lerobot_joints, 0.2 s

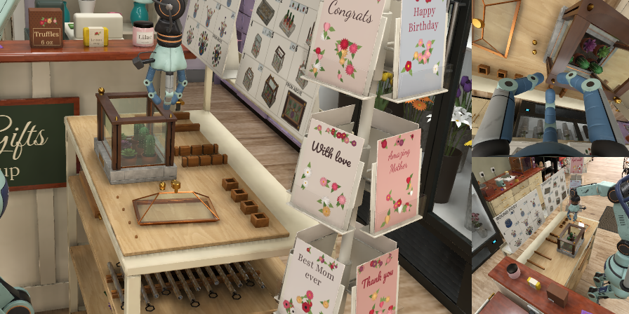R joints 18 13 94 9 67 -104, 451 -124 1085, 1 9 -100, 14 99 9, 26, tips 0 -21 147, 18 10 147, -18 10 147. Torso joints 266. Base. Camera 8 -1712 1617, 35 86 -38, 94 -35 7
{"j1.pos": 18.5, "j2.pos": 13.2, "j3.pos": 93.8, "j4.pos": 8.5, "j5.pos": 66.7, "j6.pos": -103.9, "grip.pos": 18, "thumb_x.pos": 0.0, "thumb_y.pos": -20.9, "thumb_z.pos": 147.0, "index_x.pos": 18.0, "index_y.pos": 10.4, "index_z.pos": 146.7, "middle_x.pos": -18.1, "middle_y.pos": 10.2, "middle_z.pos": 146.5, "t1.pos": 266.2, "forward.pos": 0.0, "left.pos": 0.0, "turn_left.pos": 0.0}

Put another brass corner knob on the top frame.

{"j1.pos": 21.1, "j2.pos": 19.1, "j3.pos": 92.1, "j4.pos": 9.4, "j5.pos": 62.8, "j6.pos": -110.4, "grip.pos": 18, "thumb_x.pos": 0.0, "thumb_y.pos": -20.5, "thumb_z.pos": 146.5, "index_x.pos": 17.8, "index_y.pos": 10.1, "index_z.pos": 146.6, "middle_x.pos": -17.5, "middle_y.pos": 10.1, "middle_z.pos": 146.4, "t1.pos": 266.2, "forward.pos": -0.1, "left.pos": -0.1, "turn_left.pos": 0.0}
